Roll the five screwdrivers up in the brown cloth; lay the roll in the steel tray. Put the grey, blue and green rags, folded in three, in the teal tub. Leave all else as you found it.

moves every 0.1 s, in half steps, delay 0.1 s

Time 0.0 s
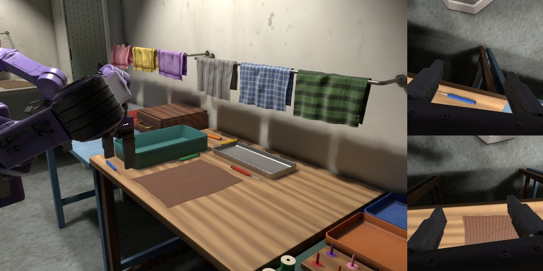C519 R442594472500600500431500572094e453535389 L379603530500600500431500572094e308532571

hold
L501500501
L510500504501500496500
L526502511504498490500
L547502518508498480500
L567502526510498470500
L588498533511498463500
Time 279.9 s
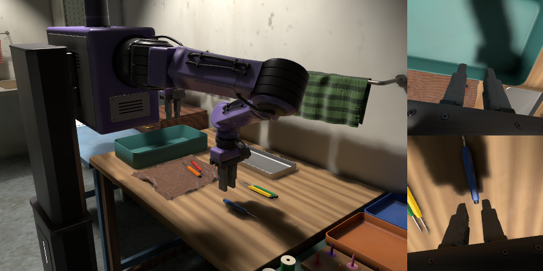C519 R517622486500600500423501437023e535532412 L469597591500600500580500560028e389543615

R508546491e501516507
R504544496e501520510
R501540499
R500534500
R500522500
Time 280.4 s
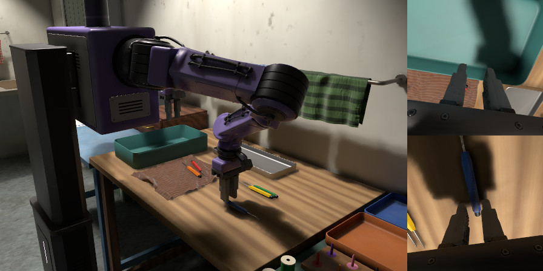C519 R518631485500600500423500437023e536535413 L470597591500600500580500560028e389543615

hold
hold
R500500500500500500494
hold
R500500500500500500494
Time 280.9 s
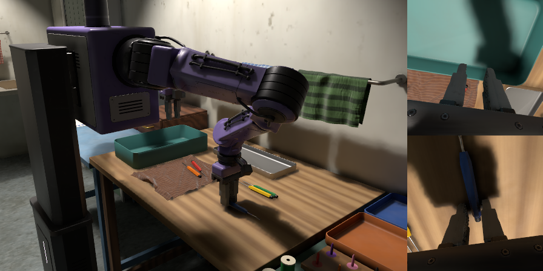C519 R518634485500600500423501437018e536536414 L470597591500600500580500560028e389543615

hold
R500500500500498500495
hold
hold
hold
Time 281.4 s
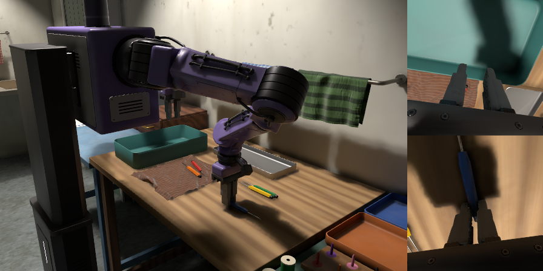C519 R518634485500600500423501436013e536536414 L469597591500600500580500560028e389543615

R500484500
R499468501
R497460503
R493462507
R485466521499502499500
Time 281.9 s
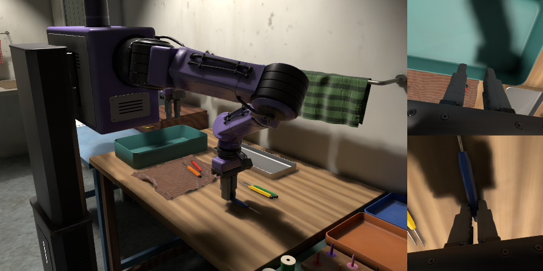C519 R518629485500600501423501436013e536535413 L469597591500600500580500560028e389543615

R472468543499504501500
R457472567500504500500e532506579
R443474587500504500500e536512606
R433476599e533514628
R430478602500502500500e525508640
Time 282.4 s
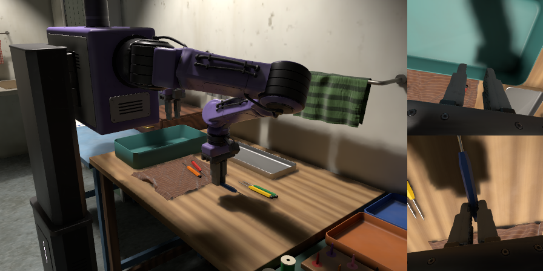C519 R510622498501600500422501438013e541535425 L470597591500600500580500560028e389543615

R431484598501502501500e512506636
R436486591e502508620
R440488587e492508613
R440490584e484508610
R441490585e477508606
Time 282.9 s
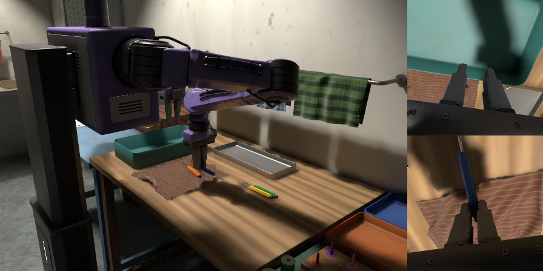C519 R495619519501600500421500439013e544536454 L469597591500600500580500560028e389543615

R438492585500500500500e471506603
R438494585e464508599
R440496578e461506591
R461496554e472506557
R480498526
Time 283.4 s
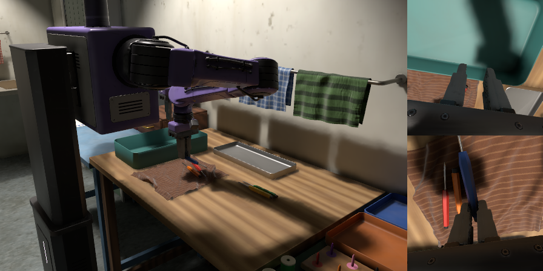C519 R482617538501600499421500439013e537538478 L469597591500600500580500560028e389543615

hold
hold
hold
R493520524
R486538548
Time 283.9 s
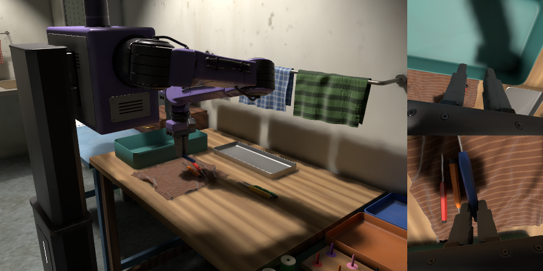C519 R480618541500600500421500439013e535539482 L470597591500600500580500560028e389543615

R483550557e464538543
R486546548e468536533
R492544531e476534519
R496538518
R499534507
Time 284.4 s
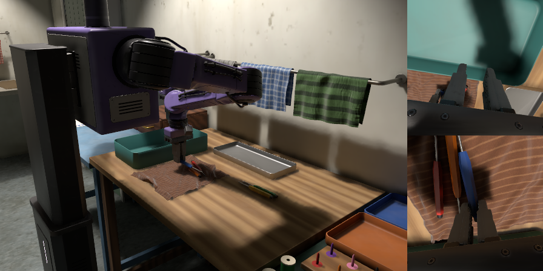C519 R478627550500600499421500439013e529545489 L469597591500600500580500560028e389543615

R499528504
R500522503
R501516501
R500510500
R499504499500500500510
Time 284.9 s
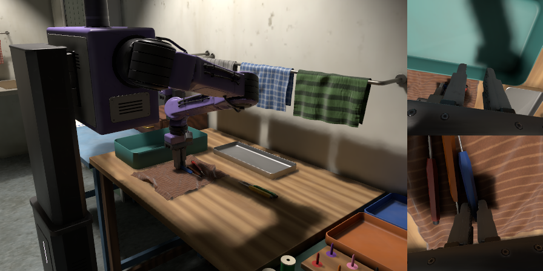C519 R477633551500600500421500439013e527548490 L469597591500600500580500560028e389543615

R499500499500500500504
R499500499
R499500499500500500503
R497498497
R497488497
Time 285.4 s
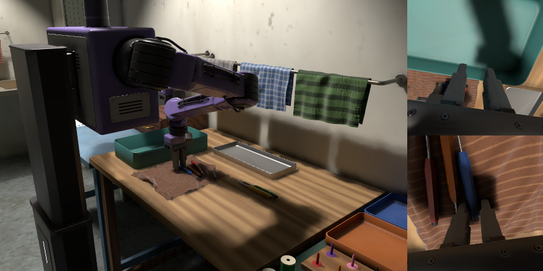C519 R477633551500600500421500439020e526549490 L469597591500600500580500560028e389543615

R499478499e506492497
R500472500e507490496
R503470500500502500500
R513468504500508500503
R527468510500516500504
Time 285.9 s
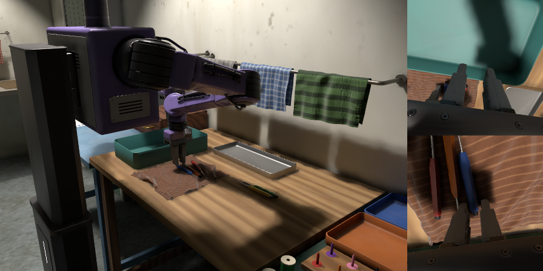C519 R477628550500600500420500440021e527547489 L469597591500600500580500560028e389543615

R544472521500522500500
R555480529500528500500e508488494
R558496538500530500500e501500499
R553512538500532500500e496510501
R536514527500522500500
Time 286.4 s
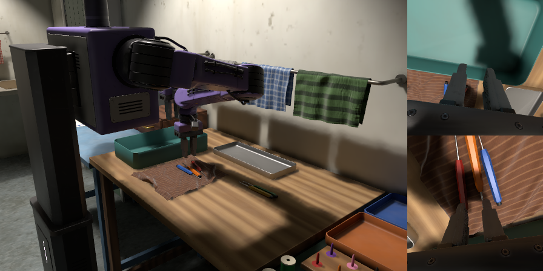C519 R488624556500600500410500456024e530543488 L469597591500600500580500560028e389543615

hold
hold
hold
R499500501
R499502501
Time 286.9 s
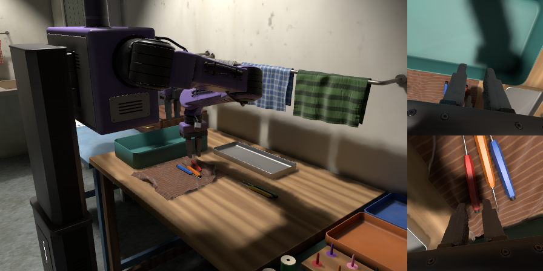C519 R491625559500600500407500462024e529544489 L469597591500600500580500560028e389543615

R499510501
R499522501
R500536500
R500546500
R501536499e490524501
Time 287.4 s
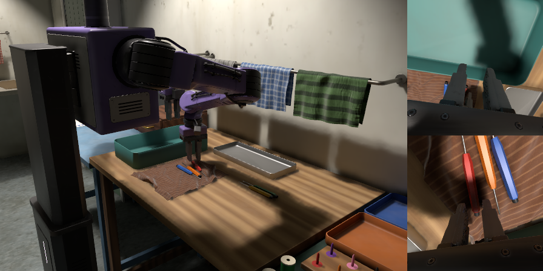C519 R491630559500600500407500462024e528546490 L469597591500600500580500560028e389543615

R500518500
hold
R500500500500500500494
hold
R500500500500500500494
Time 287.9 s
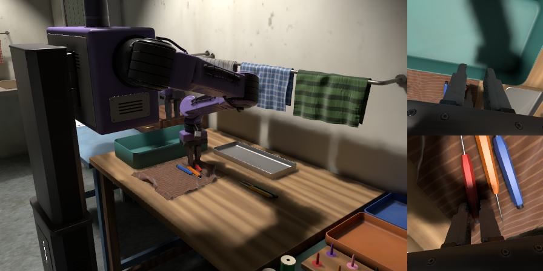C519 R491634559500600500407500463018e527549489 L469597591500600500580500560028e389543615

hold
R500498500500500500495
hold
hold
R500500500
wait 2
R499492499500496500500
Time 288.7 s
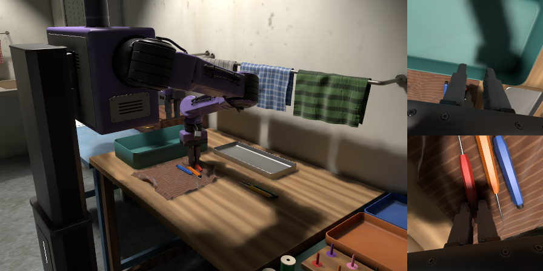C519 R491633559500600500407500463013e527548490 L469597591500600500580500560028e389543615

R499484499500492500500
R496484499500484500500
R491492497500480500500
R486500497500474500500
R483504497500472500500e494508503
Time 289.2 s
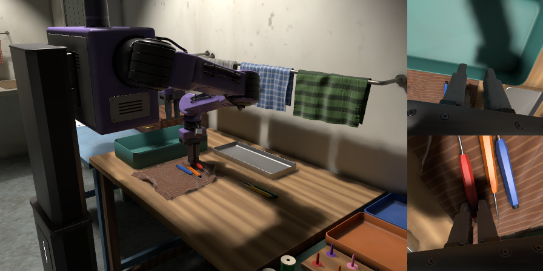C519 R490631559500600500411500453013e527547490 L469597591500600500580500560028e389543615

R484508496500476500500e494512500
R489510494500484500500
R491508494500490500500
R491504494500494500500
R490502493
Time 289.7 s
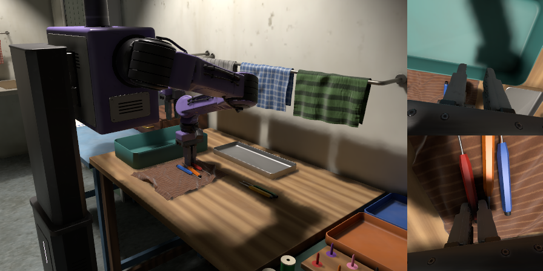C519 R487633558500600500420500441013e526549490 L470597591500600500580500560028e389543615

R489500492500498500500
R491500492500498500500
R493500493
hold
R499502499500498500510
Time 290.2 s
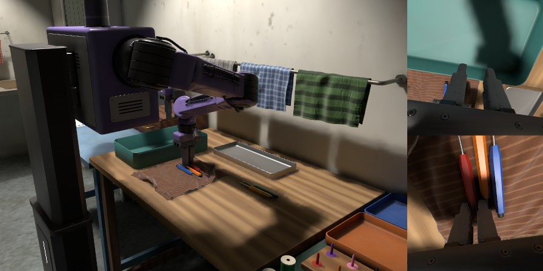C519 R485633556500600500420500439013e526549490 L469597591500600500580500560028e389543615

R500502500500498500504
R501500501
R501500501500500500503
R503498500
R503488500
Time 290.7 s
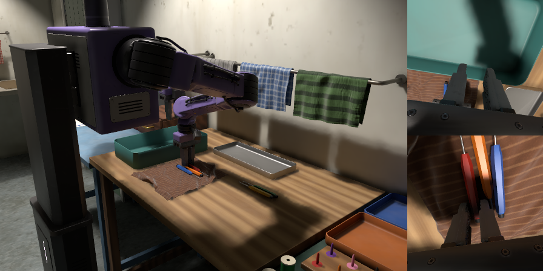C519 R485633556500600500421500439020e526549490 L469597591500600500580500560028e389543615

R501476499
R500468500e508486497
R501466499500500500505e508486497
R513466490e517484486
R528466477500500500503e528478472
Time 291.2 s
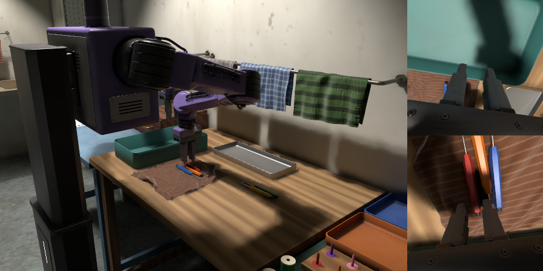C519 R486627556500600500421500439025e528545489 L469597591500600500580500560028e389543615

R551466457e542474449
R570466440500500500504e550472429
R587468426e554472408
R593474417500500500503e550474398
R593482417e542478395
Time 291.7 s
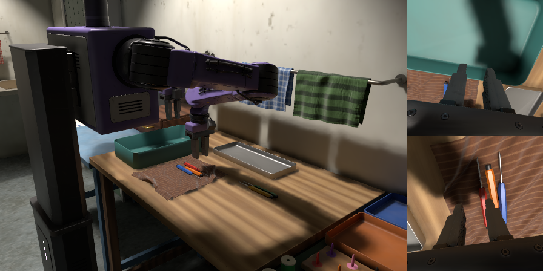C519 R501620543500600501421501439035e539539472 L470597591500600500580500560028e389543615

R589492422e530484401
R586496427e522488404
R584500426497500500505e515490405
R584502426497498500500e509492405
R586504424e504492405
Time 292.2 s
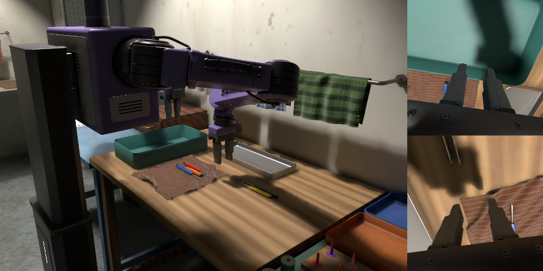C519 R519618527500600500421500439040e544537454 L469597591500600500580500560028e389543615

R587506423e498492408
R589508422500498500504e492492411
R589512422e488492415
R584512423e484498422
R559510446e488496449
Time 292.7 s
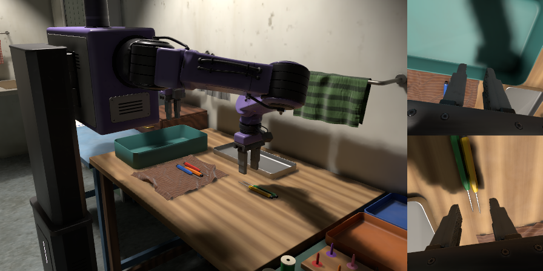C519 R538620510500600500422500437044e543535433 L470597591500600500580500560028e389543615

R530504473499500499500e494498477
hold
hold
hold
hold
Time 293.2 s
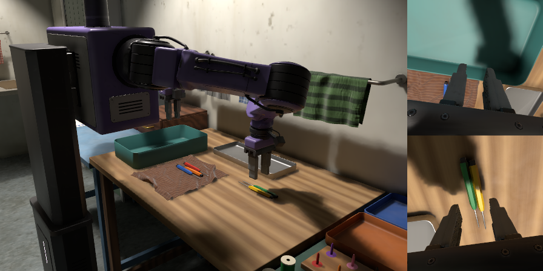C519 R544621505500600500422500437044e541535427 L469597591500600500580500560028e389543615

hold
R506526494500498500497
R510550490500498500497
R510562490
R506554494
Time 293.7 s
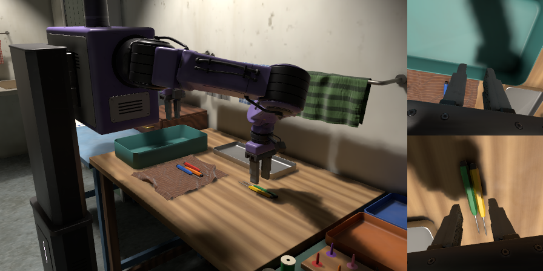C519 R545628503500600500423500437041e541537428 L469597591500600500580500560028e389543615

R503542497
R500532500
hold
R499508499
hold
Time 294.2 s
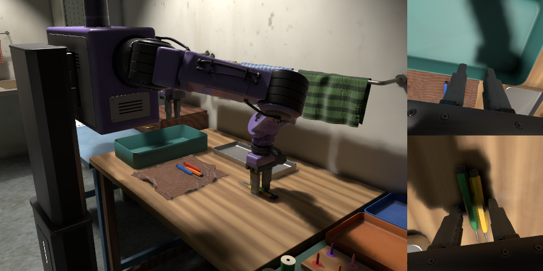C519 R545634503500600500423500437041e541539430 L469597591500600500580500560028e389543615

R500500500500500500497
R500500500500500500497
hold
R500500500500500500497
hold
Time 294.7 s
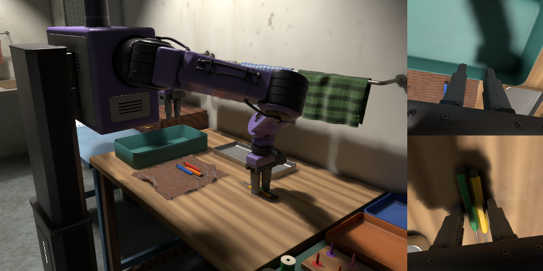C519 R545634503500600500423500437035e541539430 L469597591500600500580500560028e389543615

R500500500500500500497
hold
R500498500500500500497
hold
R500500500500500500497
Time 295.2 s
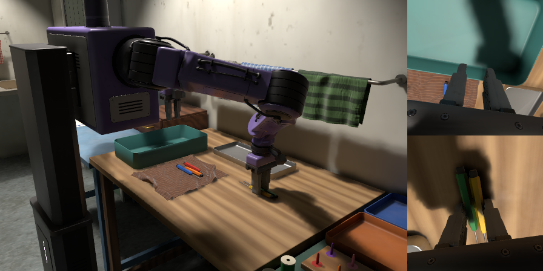C519 R545634503500600500423500437029e541539430 L470597591500600500580500560028e389543615

R500500500
R500500500500500500497
hold
R500500500500500500497
R500500500500500500497
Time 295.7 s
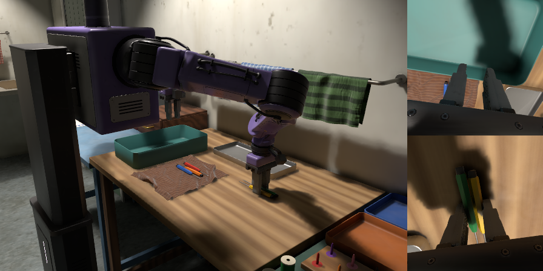C519 R545634503500600500423500437026e541539430 L470597591500600500580500560028e389543615

R500500500500500500497
R500500500500500500497
R500500500500500500497
R500500500500500500497
R500500500501500499497
R500500500501500499497
R500500500500500500497
hold
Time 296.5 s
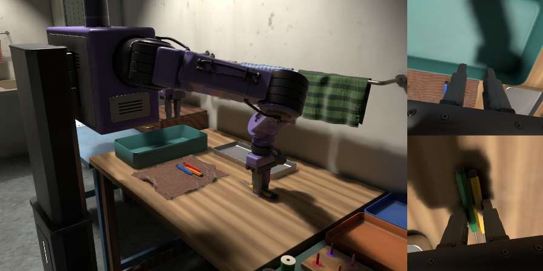C519 R545634503501600500423501437026e541539429 L469597591500600500580500560028e389543615

hold
hold
R500500500500500500497
R500500500500500500497
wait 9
R500500500500500500497
R500500500500500500497
hold
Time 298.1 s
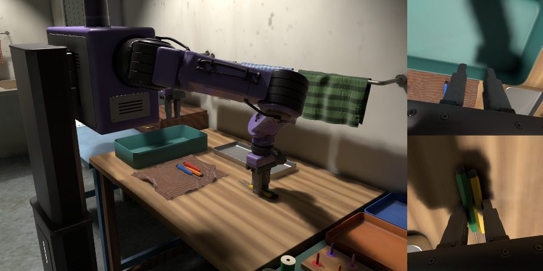C519 R545634503500600500423500437026e541539430 L469597591500600500580500560028e389543615

R500500500500500500497
R500500500500500500497
hold
hold
R500500500501500499497
R500500500501500499497
R499500499500500500497
Re497508494
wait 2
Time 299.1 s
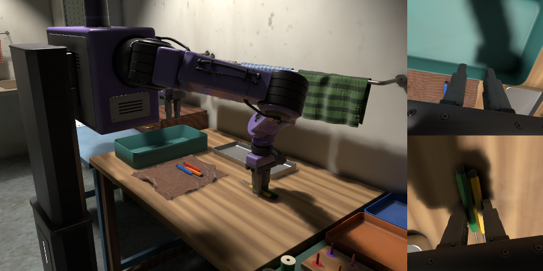C519 R545634503500600500423500437026e541539429 L469597591500600500580500560028e389543615

hold
R500500500500500500497
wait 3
R500500500500500500497
R500500500500500500497
R500490500500500500497
R500476500
R500466503500500500497
R497464503
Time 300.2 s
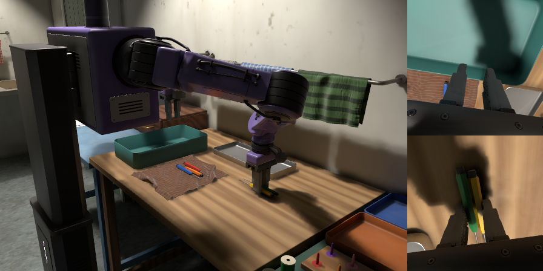C519 R545632503500600500423500437026e541539429 L470597591500600500580500560028e389543615

R492468509500500500497
R483472514500500500497
R468474524500502500497
R448476536500502500497
R430478549500502500497e509502542
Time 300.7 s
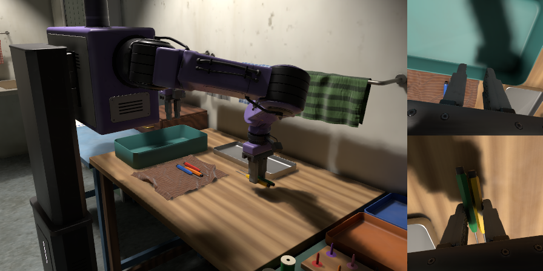C519 R541625506500600500422500437026e542537429 L470597591500600500580500560028e389543615

R417480556500502500497e509506557
R409484561500504500497e509506568
R407486563500504500497e508504575
R409490561500502500497e503508579
R414496559500500500497e498510582
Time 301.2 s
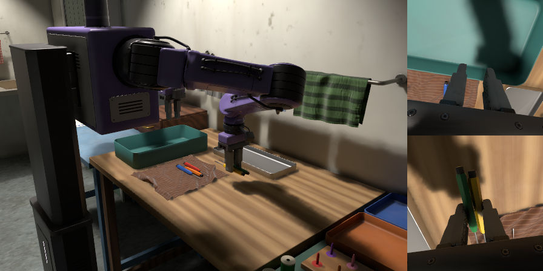C519 R523621519501600500421500439026e544537442 L469597591500600500580500560028e389543615

R411500559501500501497e492512585
R410504560501500501497e487512591
R406506561501500501497e479516595
R407508560500500500497e475518591
R418510554500500500497e471518584
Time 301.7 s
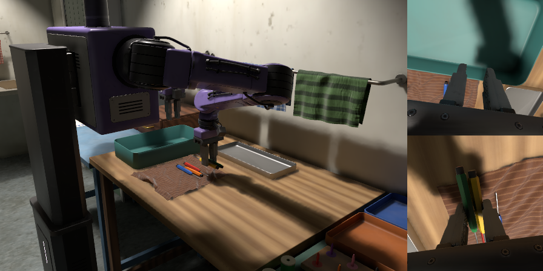C519 R502622533501600500421500439026e542540462 L470597591500600500580500560028e389543615

R432512546500500500497e472516568
R454514533501500501497
R473516519
R489520509501500501497
R496524504500500500497
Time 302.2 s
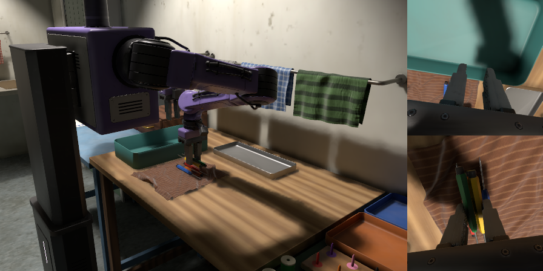C519 R490625541500600500421500439026e536543476 L469597591500600500580500560028e389543615

R497520503500500500497
R499512501500500500497
R499504499500500500497
R501500499500500500497
R501500499500500500497
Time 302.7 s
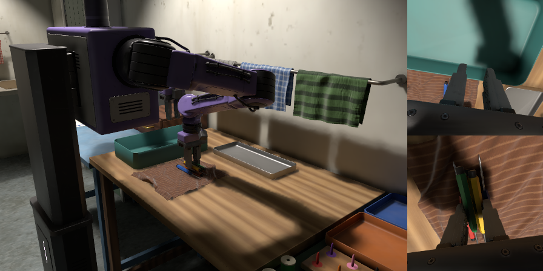C519 R490628542500600500421500439026e535545477 L469597591500600500580500560028e389543615

R500500500500500500497
R500500500500500500497
R500500500500500500497
R500498500500500500497
R500498500500500500497
R500498500500500500497
R499500499500500500497
R500500500500500500497
R500500500500500500497
R500500500500500500497
R500500500500500500497
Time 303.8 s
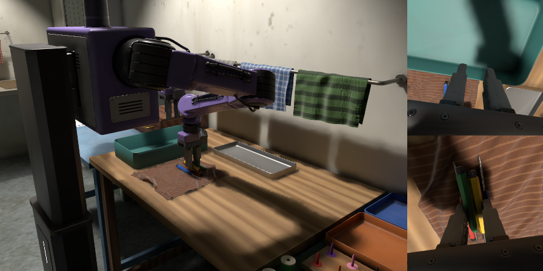C519 R490628542500600500421500439026e535545478 L469597591500600500580500560028e389543615

R500500500500500500497
R500500500500500500497
R499500499500500500497
R499500499500500500497
R500500500500500500497
R500498500500500500497
R500498500500500500497
R500498500500500500497
R501500499500500500497
R501500499500500500497e500508494
R500500500500500500497
R500500500500500500497
R500500500501500499497
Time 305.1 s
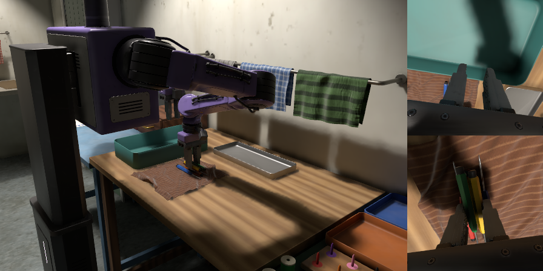C519 R490628542500600500421500439026e535546477 L470597591500600500580500560028e389543615

R500500500501500499497
R500500500500500500497
R500500500500500500497
R497504500
R497508500500500500497
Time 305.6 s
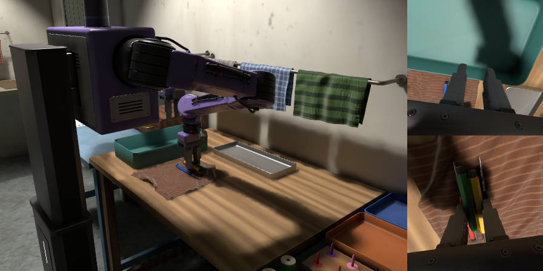C519 R490628542500600500421500439026e535546477 L469597591500600500580500560028e389543615

R497510497500500500497
R499508499500500500504
hold
R500500500500500500507
hold
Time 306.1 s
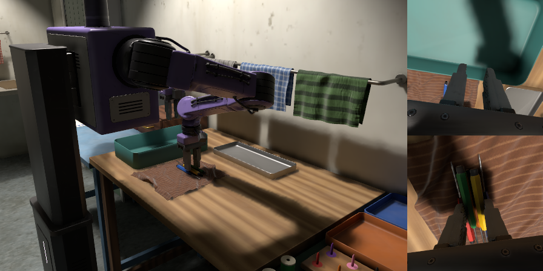C519 R489630542500600500421500439035e535547477 L469597591500600500580500560028e389543615

R500494500
R501482499
R501470499 L507504493
R503464497 L522514477e528520497
R507466496 L541524462e549530495
